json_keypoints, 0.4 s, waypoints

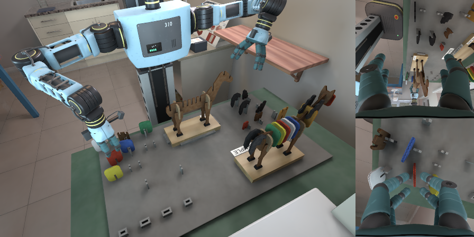R 433 -345 905, -1 0 -100, 94 33 -1, 20, tips 18 -18 131, 19 18 131, -19 18 131, -19 -17 131. L 341 303 1036, 6 -42 -91, 99 14 0, 112, tips 19 66 131, 19 -66 131, -19 -66 131, -19 66 131. Base. Camera 922 -252 1419, -69 25 -68, 40 91 -7
{"right": {"points": [434.0, -344.6, 1025.2, 414.1, -351.5, 905.4, 451.7, -338.5, 905.0], "thumb": [18.1, -18.0, 130.7], "index": [18.6, 18.0, 131.3], "middle": [-18.6, 18.0, 131.1], "ring": [-18.6, -17.5, 130.7]}, "left": {"points": [333.5, 353.2, 1144.5, 405.8, 312.5, 1035.7, 275.4, 293.9, 1035.7], "thumb": [18.6, 66.0, 131.1], "index": [18.6, -66.1, 131.0], "middle": [-18.6, -66.1, 131.0], "ring": [-18.6, 66.0, 131.1]}, "base": [0.0, 0.0, 0.000]}

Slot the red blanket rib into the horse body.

{"right": {"points": [433.9, -344.5, 1001.7, 414.7, -350.9, 881.8, 452.1, -337.5, 881.7], "index": [18.6, 18.1, 131.2], "middle": [-18.6, 17.9, 130.8]}, "left": {"points": [333.4, 353.1, 1144.5, 405.8, 312.3, 1035.7, 275.4, 293.7, 1035.7]}}
